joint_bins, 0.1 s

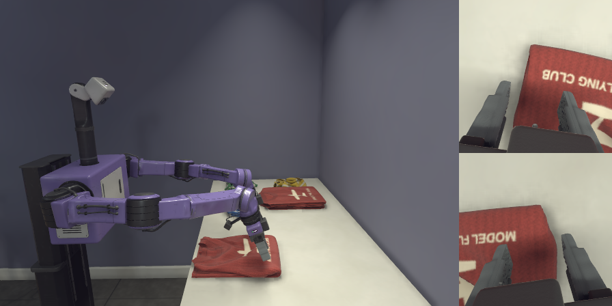R joints 95 22 76 63 -71 -79 66, 694 -141 897, 34 0 -94, -1 -100 0, 56. L joints 83 15 99 58 -86 -92 69, 697 95 897, 34 0 -94, -1 -100 0, 54. Torso joints 703. Base. Camera 602 -1098 1456, -2 98 -21, 100 1 -3

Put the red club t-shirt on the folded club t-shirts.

125 125 129 121 128 131 122 152 127 125 128 120 127 132 123 146 128 128 128 128
